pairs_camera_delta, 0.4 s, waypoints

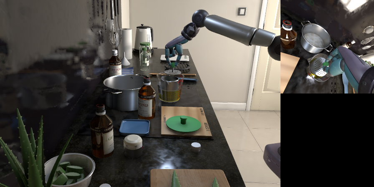R 154 -143 1270, 0 93 36, -95 -11 29, 5, tips 15 32 124, 16 59 125, 7 45 62, -10 43 56, -22 42 51. Base. Camera 520, 0 -93 -37

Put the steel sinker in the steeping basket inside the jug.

position x=-9 y=-2 z=+21 rotation rx=+0.4 ry=+1.3 rz=+0.6 grip=-5 thumb thumb_x=+1 thumb_y=+17 thumb_z=-5 index index_x=+3 index_y=-16 index_z=-6 middle middle_x=+0 middle_y=+0 middle_z=+0 ring ring_x=-1 ring_y=+0 ring_z=+1 little little_x=+1 little_y=+0 little_z=+0
